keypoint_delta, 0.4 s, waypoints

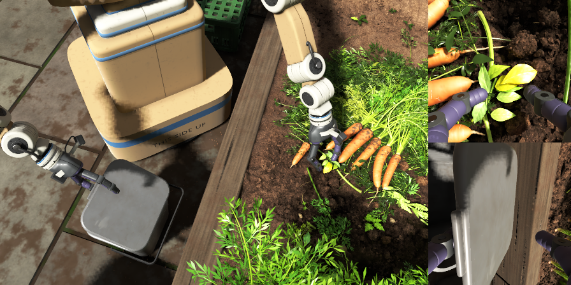R -285 833 322, 64 73 -24, 69 -69 -24, 80, tips 0 -49 146, 0 48 147. L 341 905 442, 31 85 -43, -84 3 -54, 39, tips 0 34 146, 0 -21 146. Camera 1128, 0 87 49, 100 0 0

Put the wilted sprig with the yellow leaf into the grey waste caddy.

R577423472465510514478541510t500500500i500500500 L500500500514500509488501492t500495500i500507498
